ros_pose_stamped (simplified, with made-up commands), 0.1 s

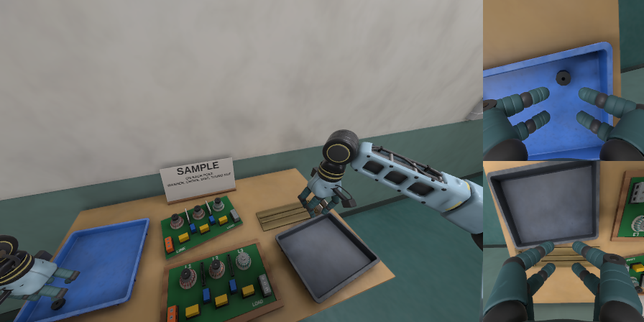R 415 -304 176, 0 0 -100, -9 100 0, 24, tips 19 -20 131, 19 20 131, -19 20 131, -19 -21 131. L 381 451 45, 0 0 -100, 19 98 0, 33, tips 19 25 109, 19 -24 110, -19 -25 110, -19 25 110. Base. Camera 139 -16 590, 80 -15 -58, -19 -98 0
right_pose: {position: {x: 0.4148, y: -0.3037, z: 0.1764}, orientation: {x: -0.048, y: 0.999, z: 0.001, w: 0.001}}
right_gripper: {position: 0.0243}
right_thumb: {thumb_x: 0.0188, thumb_y: -0.0204, thumb_z: 0.1311}
right_index: {index_x: 0.0186, index_y: 0.0202, index_z: 0.1310}
right_middle: {middle_x: -0.0186, middle_y: 0.0205, middle_z: 0.1310}
right_ring: {ring_x: -0.0186, ring_y: -0.0207, ring_z: 0.1314}
left_pose: {position: {x: 0.3811, y: 0.4512, z: 0.0453}, orientation: {x: 0.094, y: 0.996, z: 0.001, w: 0.002}}
left_gripper: {position: 0.0331}
left_thumb: {thumb_x: 0.0186, thumb_y: 0.0250, thumb_z: 0.1094}
left_index: {index_x: 0.0186, index_y: -0.0243, index_z: 0.1097}
left_middle: {middle_x: -0.0186, middle_y: -0.0253, middle_z: 0.1099}
left_ring: {ring_x: -0.0186, ring_y: 0.0250, ring_z: 0.1102}
base: {forward: 0.0000, left: 0.0000, turn_left: 0.000}

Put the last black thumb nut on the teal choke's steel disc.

right_pose: {position: {x: 0.4147, y: -0.3039, z: 0.1763}, orientation: {x: -0.048, y: 0.999, z: 0.002, w: 0.001}}
right_thumb: {thumb_x: 0.0188, thumb_y: -0.0203, thumb_z: 0.1312}
right_index: {index_x: 0.0186, index_y: 0.0205, index_z: 0.1311}
right_middle: {middle_x: -0.0186, middle_y: 0.0199, middle_z: 0.1314}
right_ring: {ring_x: -0.0186, ring_y: -0.0205, ring_z: 0.1314}
left_pose: {position: {x: 0.3796, y: 0.4521, z: 0.0397}, orientation: {x: 0.060, y: 0.998, z: 0.001, w: 0.001}}
left_gripper: {position: 0.0304}
left_thumb: {thumb_x: 0.0186, thumb_y: 0.0233, thumb_z: 0.1090}
left_index: {index_x: 0.0186, index_y: -0.0225, index_z: 0.1088}
left_middle: {middle_x: -0.0186, middle_y: -0.0235, middle_z: 0.1093}
left_ring: {ring_x: -0.0186, ring_y: 0.0232, ring_z: 0.1093}
base: {forward: 0.0000, left: 0.0001, turn_left: 0.000}
